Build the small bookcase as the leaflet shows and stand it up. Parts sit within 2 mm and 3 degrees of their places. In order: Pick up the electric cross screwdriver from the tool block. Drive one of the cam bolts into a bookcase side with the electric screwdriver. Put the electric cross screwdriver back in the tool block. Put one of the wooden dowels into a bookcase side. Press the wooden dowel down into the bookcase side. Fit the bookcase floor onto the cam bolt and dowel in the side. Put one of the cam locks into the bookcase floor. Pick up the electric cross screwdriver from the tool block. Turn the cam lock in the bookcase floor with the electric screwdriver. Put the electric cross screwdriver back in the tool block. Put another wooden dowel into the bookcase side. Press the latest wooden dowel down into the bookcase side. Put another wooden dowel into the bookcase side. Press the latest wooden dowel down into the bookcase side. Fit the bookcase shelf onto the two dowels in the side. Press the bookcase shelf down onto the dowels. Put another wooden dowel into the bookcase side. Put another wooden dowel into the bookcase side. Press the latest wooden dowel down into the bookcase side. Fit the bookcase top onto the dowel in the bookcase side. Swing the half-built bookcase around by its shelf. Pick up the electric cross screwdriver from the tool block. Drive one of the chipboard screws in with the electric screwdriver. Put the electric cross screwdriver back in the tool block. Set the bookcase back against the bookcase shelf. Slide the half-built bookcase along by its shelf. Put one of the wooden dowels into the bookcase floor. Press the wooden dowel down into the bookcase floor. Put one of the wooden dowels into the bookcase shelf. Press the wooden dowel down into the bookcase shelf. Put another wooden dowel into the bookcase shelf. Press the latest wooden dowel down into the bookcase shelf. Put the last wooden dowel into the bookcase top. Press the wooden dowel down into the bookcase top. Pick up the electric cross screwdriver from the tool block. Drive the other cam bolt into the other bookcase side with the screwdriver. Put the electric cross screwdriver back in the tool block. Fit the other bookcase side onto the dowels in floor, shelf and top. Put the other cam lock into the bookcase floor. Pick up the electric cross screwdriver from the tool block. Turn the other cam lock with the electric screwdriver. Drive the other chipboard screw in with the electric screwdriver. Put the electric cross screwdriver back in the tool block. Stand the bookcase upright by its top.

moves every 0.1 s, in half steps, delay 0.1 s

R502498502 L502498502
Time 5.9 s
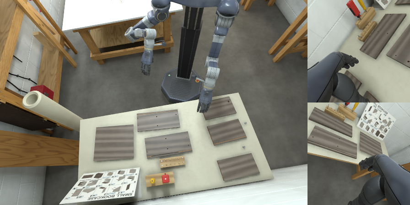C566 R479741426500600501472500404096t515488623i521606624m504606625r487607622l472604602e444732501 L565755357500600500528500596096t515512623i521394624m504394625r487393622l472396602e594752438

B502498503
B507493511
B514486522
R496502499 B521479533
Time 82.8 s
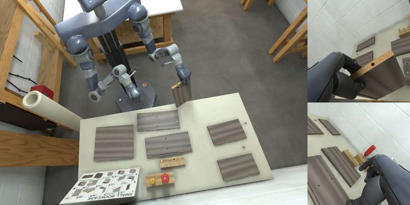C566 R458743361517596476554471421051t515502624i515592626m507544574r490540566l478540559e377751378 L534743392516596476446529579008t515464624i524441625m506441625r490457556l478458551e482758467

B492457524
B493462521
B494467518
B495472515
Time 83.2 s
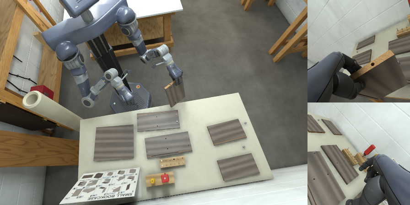C566 R449743357518596477559471425051t515502624i515592626m507544574r490540566l478540559e366751369 L523743393518596477441529576008t515464624i524441625m506441625r490457556l478458551e466758465

B496477513
Lt508453469i494529484 B497483510
B498490506
B499496502
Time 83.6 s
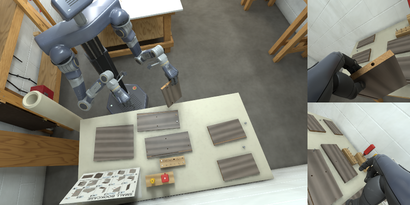C566 R445743354519596478561471427051t515502624i515592626m507544574r490540566l478540559e362751364 L517743393518596478439529574008t515464624i524441625m506441625r490457556l478458551e458758463

hold
hold
hold
hold
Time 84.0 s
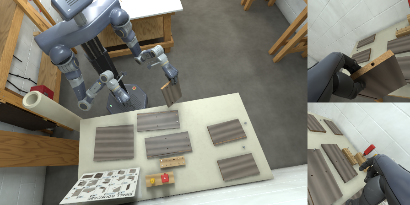C566 R446743355519596478562471427051t515502624i515592626m507544574r490540566l478540559e362751364 L518743393518596478439529574008t515464624i524441625m506441625r490457556l478458551e458758463

hold
L500484488500490502500
L509472475501480506500
L513462462503474508500
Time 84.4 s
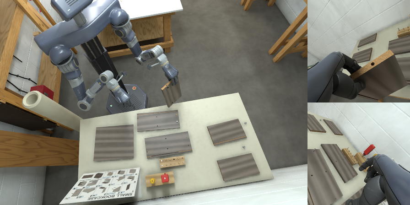C566 R445743355519596478561471427051t515502624i515592626m507544574r490540566l478540559e362751364 L519741391518596480433527569008t515464624i524441625m506441625r490457556l478458551e462756460

L514458456503470508500
L514454452503466508500
L514458452503466510500
L515470448503466510500
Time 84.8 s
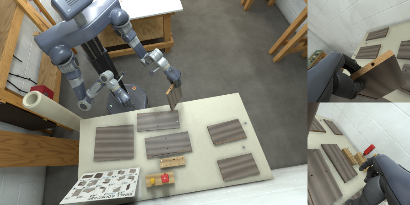C566 R445743355519596478561471427051t515502624i515592626m507544574r490540566l478540559e362751364 L523732380515598487416519551008t515464624i524441625m506441625r490457556l478458551e474747447

L519482445503466508500
L520492441503466508500
L520500441503466508500
L521510445501466508500
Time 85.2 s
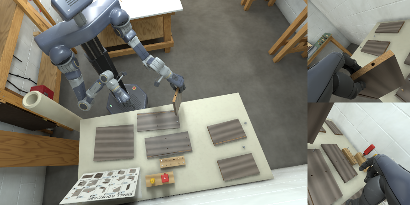C566 R445743355519596478561471427051t515502624i515592626m507544574r490540566l478540559e362751364 L527731367511599494405512528008t515464624i524441625m506441625r490457556l478458551e479737433

L519520447501468508500
L517528449503468510500
L516530453503468508500
L513526462501472506500
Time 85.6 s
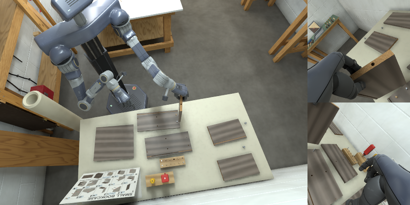C566 R445743355519596478561471427051t515502624i515592626m507544574r490540566l478540559e362751364 L531738356505600498400505504008t516464624i524441625m506441625r490457556l478458551e478727422

L510518470501480504500
L504506485500490502500
hold
L499496504
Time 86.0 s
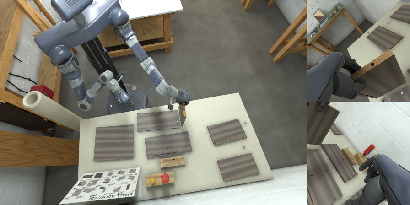C566 R445743355519596478561471427051t515502624i515592626m507544574r490540566l478540559e362751364 L533741352502600500400502495008t516464624i524441625m506441625r490457556l478458551e477722418

hold
hold
hold
L480498503496500501500t507453470
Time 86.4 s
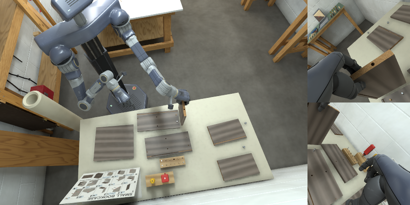C566 R445743355519596478562471427051t515502624i515592626m507544574r490540566l478540559e362751364 L533741352502600499400502495008t516464624i524441625m506441625r490457556l478458551e477722418

L464502503494500501500
L462504503494500499500
L470504504
L482502502498500500500
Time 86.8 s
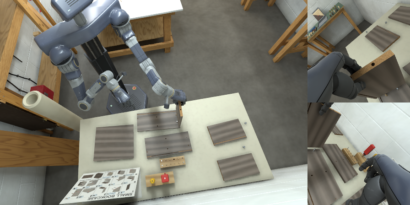C566 R445743355519596478561471427051t515502624i515592626m507544574r490540566l478540559e362751364 L526742352503600496400503495008t516464624i524441625m506441625r490457556l478458551e475727419

hold
hold
hold
hold
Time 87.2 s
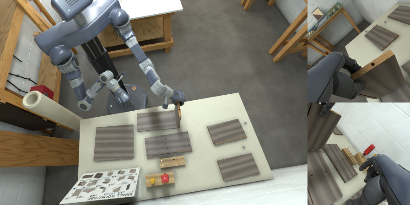C566 R445743355519596478562471427051t515502624i515592626m507544574r490540566l478540559e362751364 L526742352502600496400502495008t516464624i524441625m506441625r490457556l478458551e474728419

hold
hold
L500496502
hold
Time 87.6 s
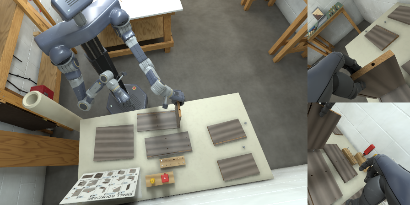C566 R445743355519596478561471427051t515502624i515592626m507544574r490540566l478540559e362751364 L526742352502600496400502495008t515464624i524441625m506441625r490457556l478458551e474728419

hold
hold
hold
L497494504498502500500
hold
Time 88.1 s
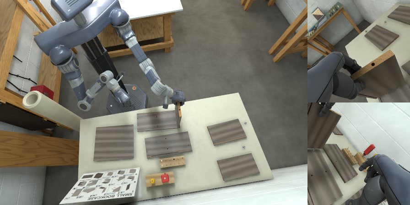C566 R445743355519596478561471427051t515502624i515592626m507544574r490540566l478540559e362751364 L526742352502600496400502495008t516464624i524441625m506441625r490457556l478458551e475728420

hold
hold
L498500500
L498502500
